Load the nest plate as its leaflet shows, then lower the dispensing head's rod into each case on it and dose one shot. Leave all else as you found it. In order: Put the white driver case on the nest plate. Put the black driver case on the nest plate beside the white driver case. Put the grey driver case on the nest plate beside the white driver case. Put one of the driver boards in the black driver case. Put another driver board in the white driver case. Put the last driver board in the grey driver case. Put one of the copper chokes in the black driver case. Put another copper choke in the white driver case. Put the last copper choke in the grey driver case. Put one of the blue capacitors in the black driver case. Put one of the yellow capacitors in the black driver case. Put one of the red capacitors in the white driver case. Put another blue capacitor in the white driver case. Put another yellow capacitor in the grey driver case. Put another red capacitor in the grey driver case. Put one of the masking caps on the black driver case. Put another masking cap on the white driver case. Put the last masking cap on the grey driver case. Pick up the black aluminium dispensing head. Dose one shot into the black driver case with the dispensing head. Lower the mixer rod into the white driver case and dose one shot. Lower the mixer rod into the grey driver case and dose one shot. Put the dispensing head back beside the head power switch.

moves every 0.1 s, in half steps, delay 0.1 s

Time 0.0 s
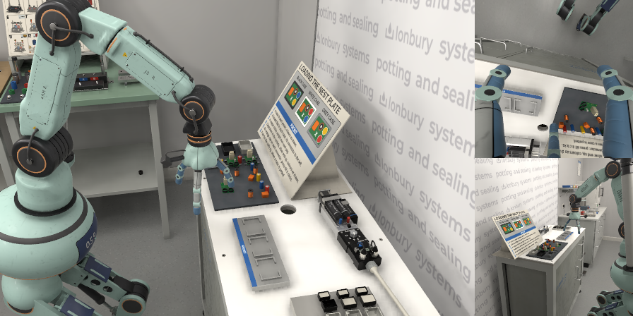C532 R479679508500600500510500599142t500418647i571541647m429541647e406571522

hold
B501499501
B503495504
B505489508
B508484513
B511479517
B513475520
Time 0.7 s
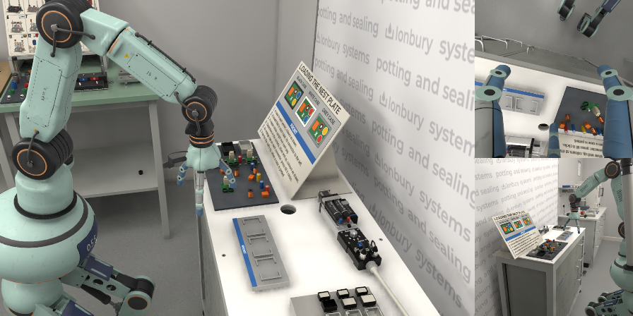C532 R481679506501600500508500600142t500418647i571541647m429541647e408571518

B515472522
B517469525
B519466527
B519465528
B520464529
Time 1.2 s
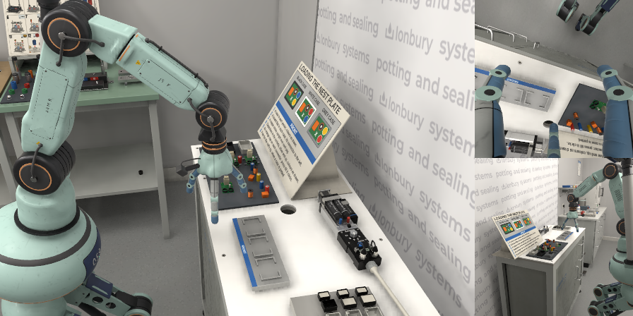C532 R489679498501600500499500600142t500418647i571541647m429541647e416571504

B520464530
B519465529
B518466528
B517468525
B516471523
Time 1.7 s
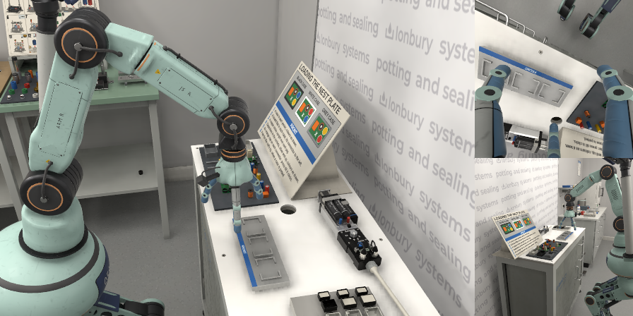C532 R501679490500600500488500599142t500418647i571541647m429541647e427571488

B514475520
B511480517
B509484513
B506488510
B503493505
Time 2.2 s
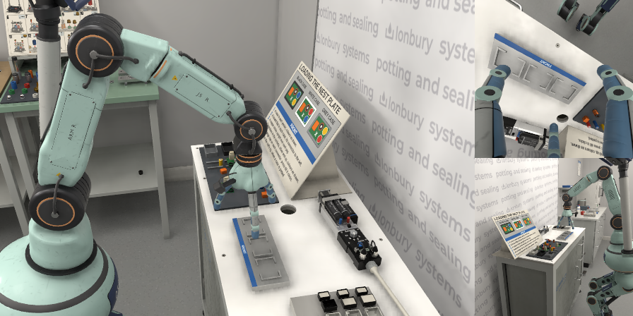C532 R509679485500600500481500598142t500418647i571541647m429541647e435571478

hold
hold
hold
hold
hold
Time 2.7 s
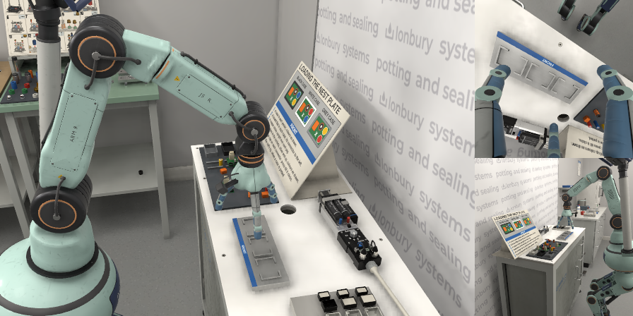C532 R510679485501600500480500598142t500418647i571541647m429541647e436571477

R506500516500504500500t500511500i491495500m509495500
R514498538500510500500t500512500i490494500m510494500
R521498559500518500500t500511500i491495500m509495500
R528500574500522500500t500507499i491495499m509495499
R531500587500526500500t500506500i491495500m509495500
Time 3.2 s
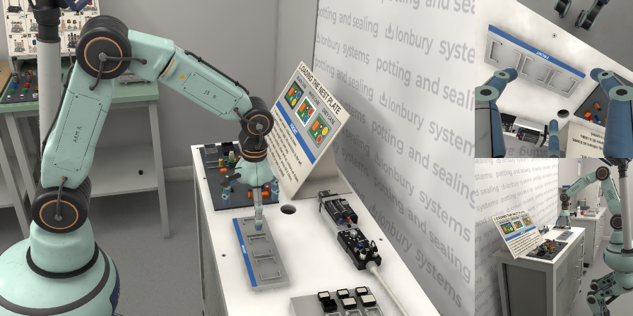C532 R513679492501600500488500599124t500430647i561535647m439535647e439572478

R529498598500528500500t500505500i491495500m509495500
R528498604501528498500t500506500i490494500m510494500
R523500604503528499500t500507500i490494500m510494500
R519500606502528501500t500508500i490494500m510494500
R514500607502528501500t500508500i490494500m510494500
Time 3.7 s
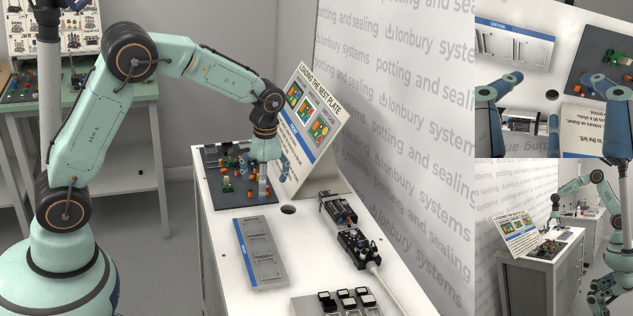C532 R520678518500600499514501599096t500440647i547527647m453527647e448578487

R508500605501526498500t500508500i490494500m510494500
R502500606501526498500t500508500i489494500m511494500
R499502607503526499500t500508500i495497500m505497500
R495504607503526499500t500511500i495497500m505497500
R490504606500526500500t500512500
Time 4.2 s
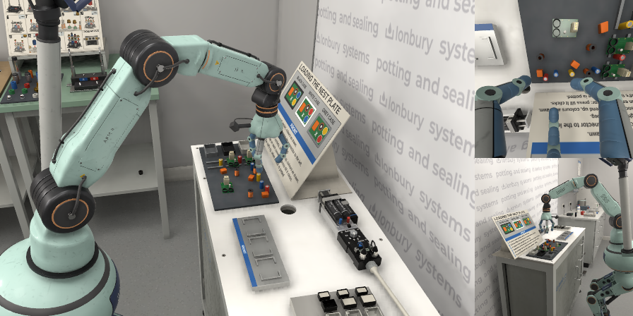C532 R522678547500600499538501592066t500452647i533519647m467519647e455587500

R486504606500524500500t500502500i495497499m505497499
R480506607503524499500t500509498i486492496m514492496
R476506606503524499500t500504499i496498499m504498499
R471508603500524500500t500512498i491495497m509495497
R470510600500524500500t500500501i507504502m493504502
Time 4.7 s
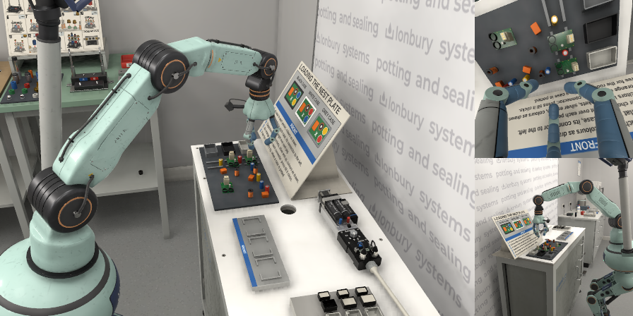C532 R518679576500600499559501581042t500465646i523513645m477513645e458598516

R471512591503524499500i507504502m493504502
R474514581503524499500
R478518562501516498500
R483524548500508500500
R491528532
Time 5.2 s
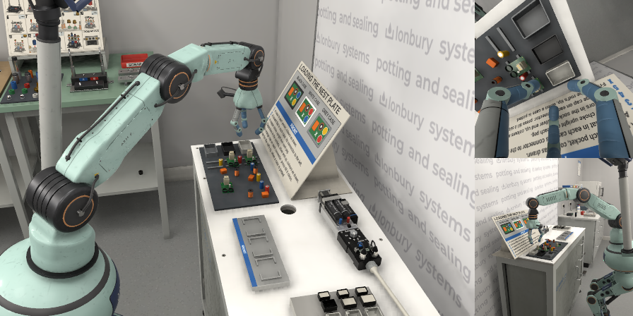C532 R510683599500600499574500567051t500466647i529517647m471517647e457611531

R494528520
R497518508
hold
hold
hold
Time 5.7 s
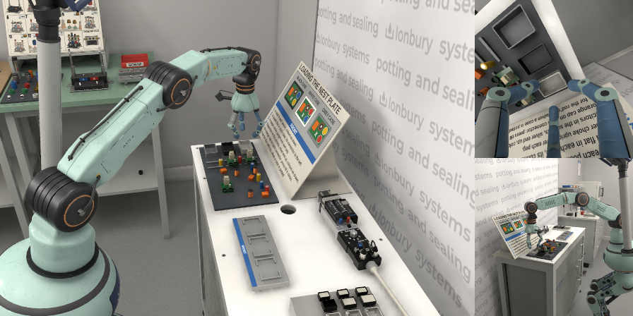C532 R508688604500600499575501566052t500466647i529517647m470517647e457616535

hold
R500514500500502500500
R499530502
R499540502
R502540501
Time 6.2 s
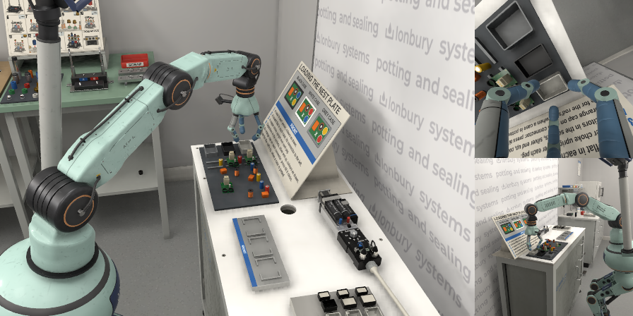C532 R508693604500600499576501566052t500466647i530517647m470517647e457617535

R501534498
R500526500
hold
R500504500
hold
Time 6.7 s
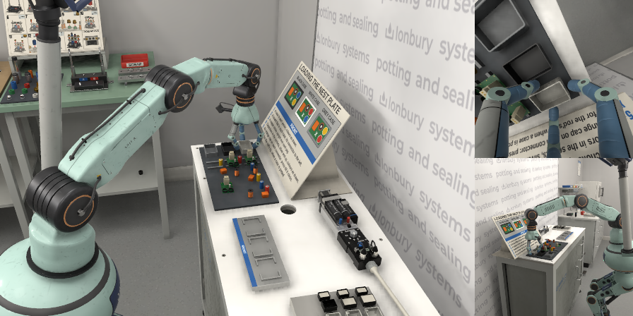C532 R509699604500600499576501566052t500466647i530517647m470517647e458619536

hold
Rt500505500i495497500m505497500
hold
Rt500505500
Rt500500499i495497500m500500499
Rt500503499i497498499m504497499
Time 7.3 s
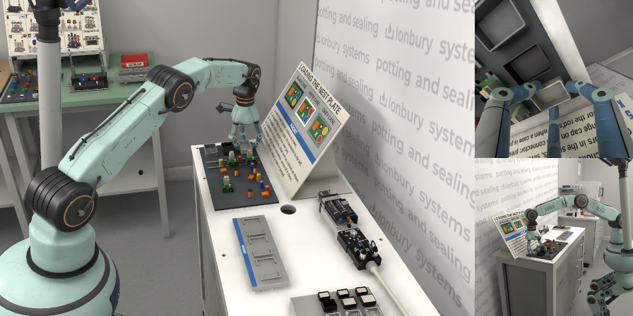C532 R509699604500600500576500566045t500469647i526515647m473516647e458619536

Rt500506498i494497497m507496497
Ri496498498
Rt500505499m507496498
R500498500m506495498
R500482500
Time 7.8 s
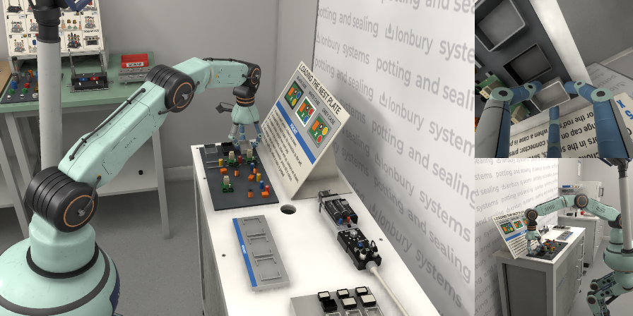C532 R509699604500600500576500566042t500470646i524514646m475516646e458619536

R499464497
R500448486
R503440471
R504452438
R505470412
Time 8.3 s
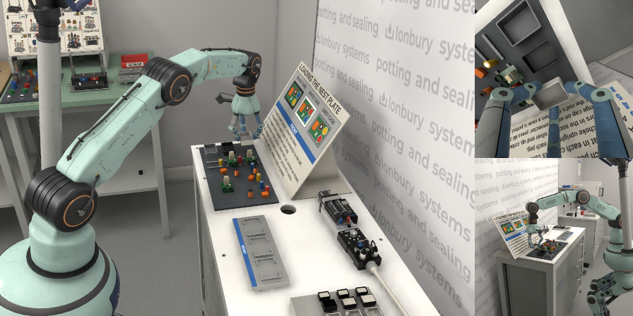C532 R509688599500600500576500566042t500470647i524514646m474515646e457613532

R506484396
R507494395
R507498395m505494499
R507498395
R507498395
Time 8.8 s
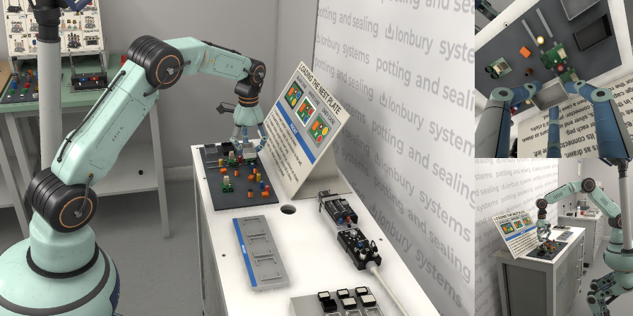C532 R511685572500600500575500566042t500470647i524514646m474515647e455594514

R506500396
R506500396
R507500395
R507498395
R506498396
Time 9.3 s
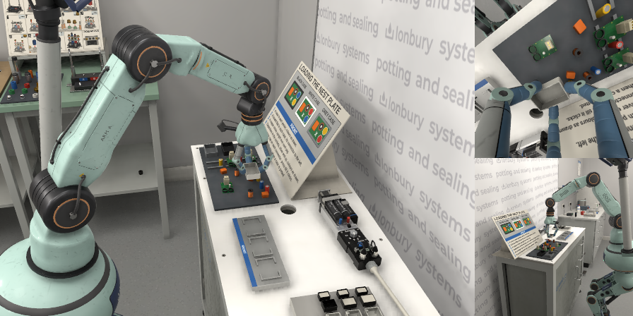C532 R512685543500600500575500566042t500470647i524514646m474515647e451583499

R506500396
R506500396
R507500395
R507500397
R509500396500498500500
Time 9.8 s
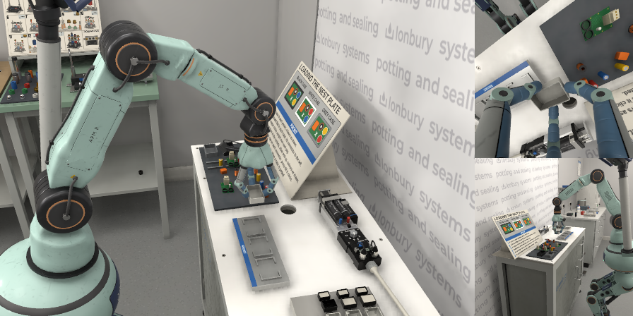C532 R514685515500600500575500566042t500470647i524514646m474515647e447577487

R506502396
R506504396
R507510402i498498499m506495497
R505520415
R503528433
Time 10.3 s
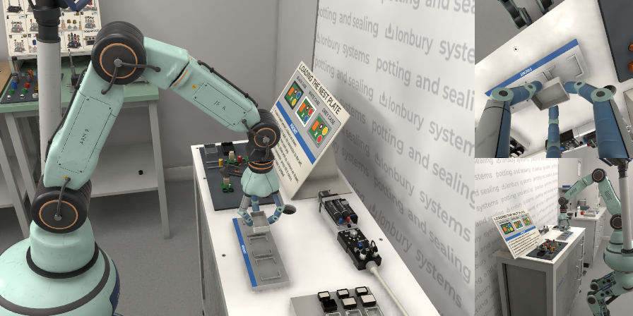C532 R516687487500600501575500566042t500470647i524514646m474515647e445575478

R502532463
R502532487
R501520498
R500506500
hold
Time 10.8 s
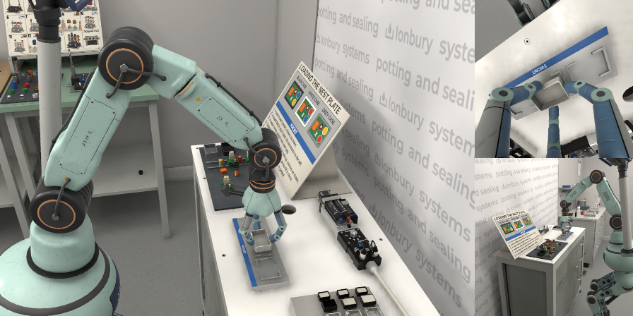C532 R516694480500600500575500566042t500470647i524513646m474515646e449577476

hold
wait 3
R500500500501500503500
R500502500501498510500
R502502501503496514500
R501502503506496516500
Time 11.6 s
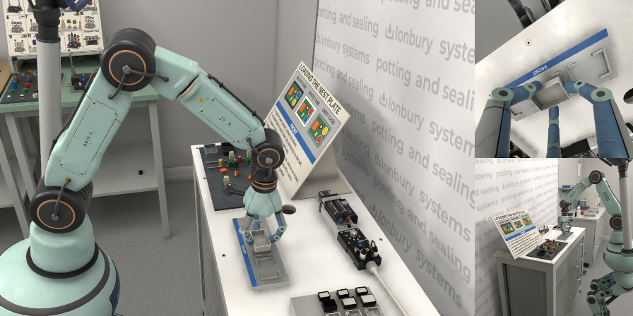C532 R516694480495600500574503567042t500470647i524513646m474515646e450578476

R499500502505496518500
R500500500503496517500i498499500m505494498
R502504501502498511500
R502506501
R500506500
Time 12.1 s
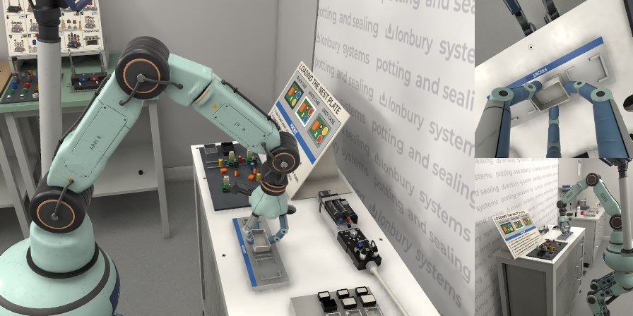C532 R516694481482598504571510569042t500470647i524514647m474515646e456582476

R498506499
R501506498
R504504498
R504502498
R505500496
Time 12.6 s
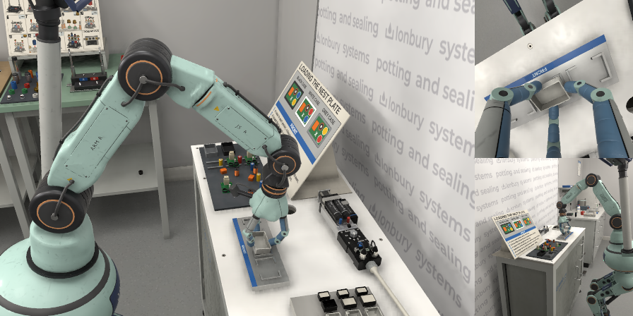C532 R516696480482598504571510569042t500470647i524514647m474515646e457582476

R504500498496500499500
R502504501489498498500
R502506504485500497500
R502504504488508497500
R501504503494508494500
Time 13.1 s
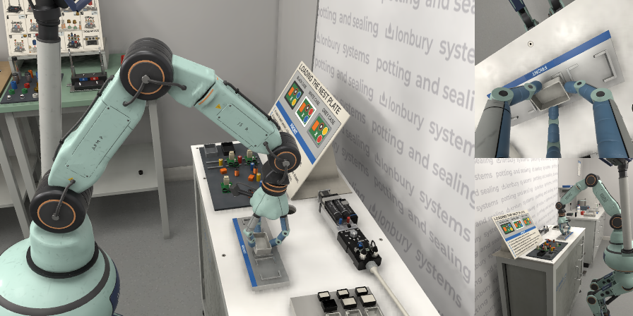C532 R517696481484599496572515568042t500470647i524514647m474514647e458583477

R497502501500504488500
R496502499501500484500
R496502499502500482500
R496504499503500485500
R496504499
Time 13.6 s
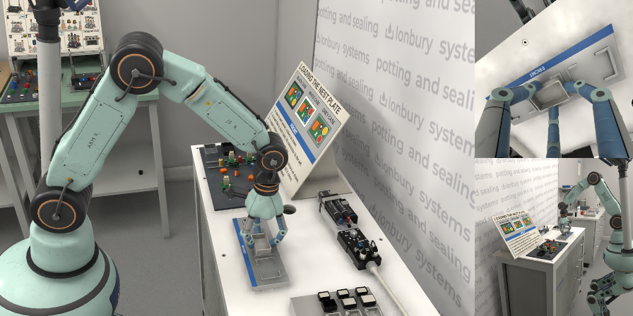C532 R516697481496600497575505565042t500469647i524513647m474514647e453580477

R497502501
R499502502
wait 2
Rt500504499m504496499
Rt500501500i499500500m501499500
Rt500499500i501501500m499501500
Rt500497500i503502500m497501500
Rt500495500i505503500m496502500
Rt500492500i509505500m492504500
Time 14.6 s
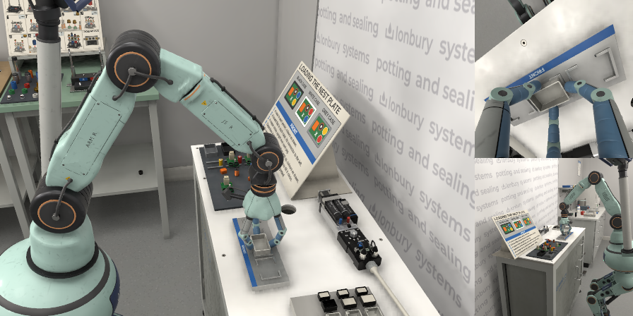C532 R516698481497600497575504565045t500468647i525514647m473516647e452579477

Rt500495500m495504500
Ri508505501
Ri507505501
Ri508505501
R499498502i508505501
R499484502i509505501
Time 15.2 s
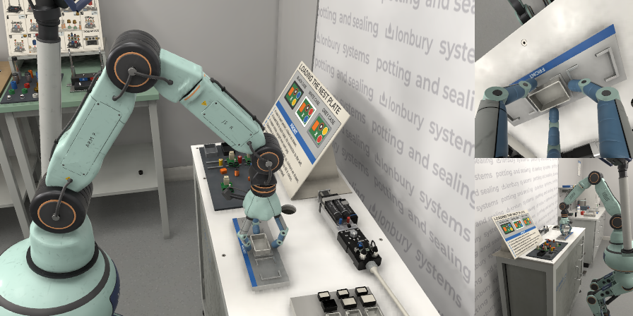C532 R516698481497600497576504565059t500461647i530517646m466520647e452579477

R499466504i507504501
R497450519i499500500
R491444542i496498500
R487458571
R484476594501500498500
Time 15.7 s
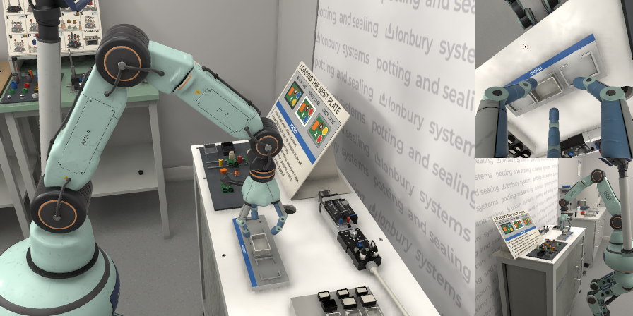C532 R515688485498600497576504565063t500461647i536521647m466520647e446576478

R480490607
R480496607
R480500607
R480502607
R479502608
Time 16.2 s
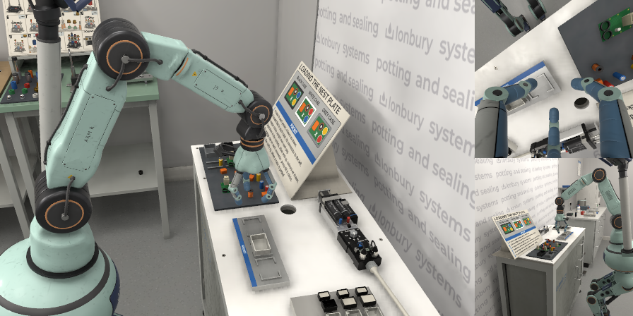C532 R510684513499600497576503565062t500461647i534520647m466520647e444575485

R480500607503500499500
R480500607
R480500607
R479502608
R480500607503498499500
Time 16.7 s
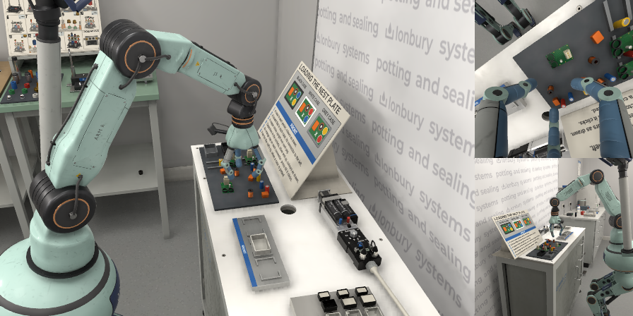C532 R505684542499600498576502565062t500461647i534520647m466520647e446579496

R482500608
R480500607503500499500
R479502608
R480502607503500499500
R480502607503500499500
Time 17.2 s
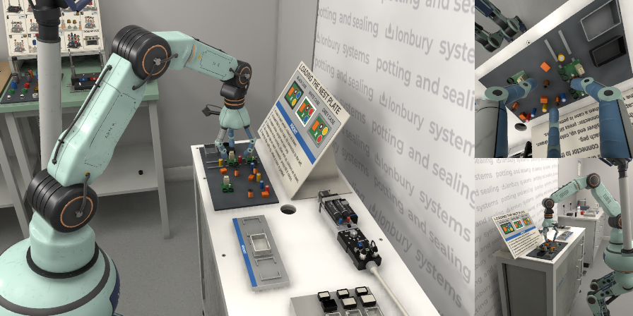C532 R499684571499600498575501566062t500461647i534520647m466520647e449587511

R481506602
R482514593503500499500
R486520579
R492526552
R494526527
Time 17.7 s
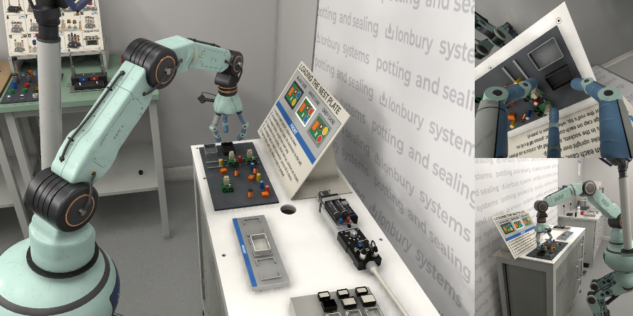C532 R494687598500600499575501566062t500461647i534520647m466520647e450600527

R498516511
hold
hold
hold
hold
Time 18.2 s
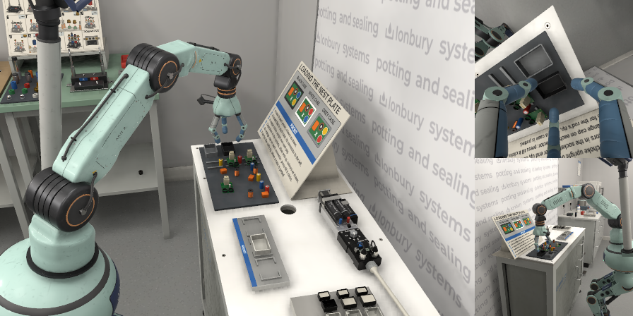C532 R494691601500600500575500566062t500461647i534520647m466520647e450603530

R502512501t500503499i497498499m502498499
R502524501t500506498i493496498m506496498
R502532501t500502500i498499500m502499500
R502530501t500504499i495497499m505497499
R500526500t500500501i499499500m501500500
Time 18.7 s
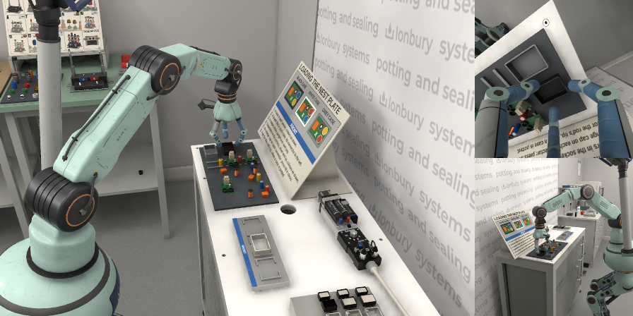C532 R494696601500600500575500566053t500465646i530517646m470517646e451605531

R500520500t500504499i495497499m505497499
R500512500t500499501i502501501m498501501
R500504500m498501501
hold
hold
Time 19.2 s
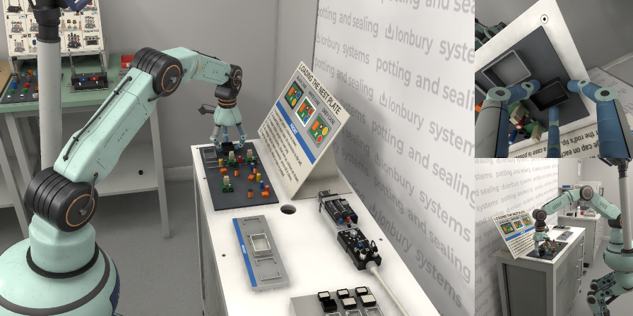C532 R494699601500600500575500566052t500466647i529517646m471517646e452607532

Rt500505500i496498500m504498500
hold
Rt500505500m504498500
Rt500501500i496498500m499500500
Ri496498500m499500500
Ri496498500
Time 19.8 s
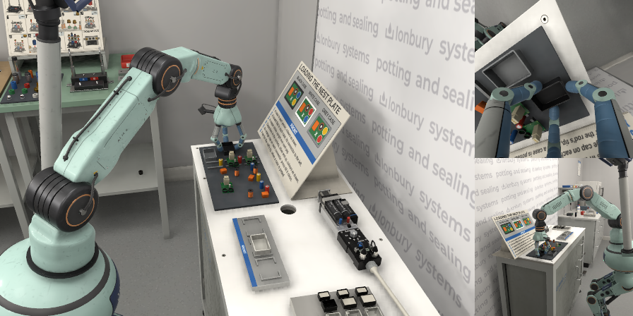C532 R494699601500600500575500566045t500470647i525515647m473517647e452606532

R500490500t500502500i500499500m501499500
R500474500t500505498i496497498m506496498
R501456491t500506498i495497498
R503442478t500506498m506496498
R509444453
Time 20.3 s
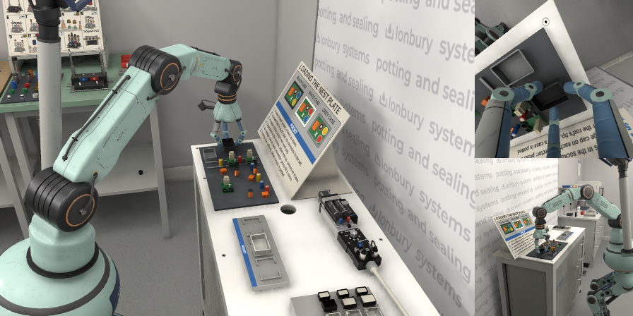C532 R494694601500600500575500566041t500471646i523513646m473516646e451604530

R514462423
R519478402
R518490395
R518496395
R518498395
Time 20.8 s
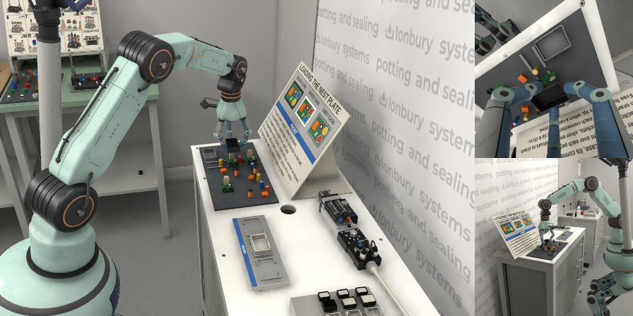C532 R498685580500600501575500566041t500471646i523513646m473516646e449590515

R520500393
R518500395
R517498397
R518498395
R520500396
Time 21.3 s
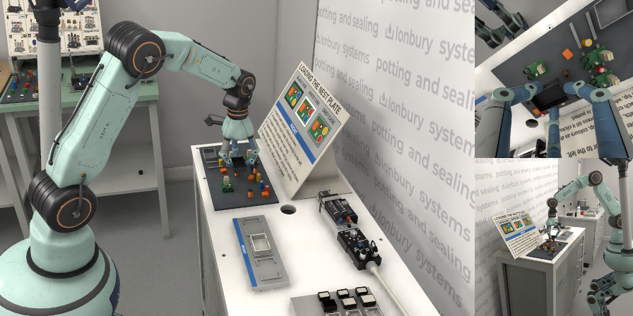C532 R503685551500600501575500566041t500471646i523513646m473516646e447581499

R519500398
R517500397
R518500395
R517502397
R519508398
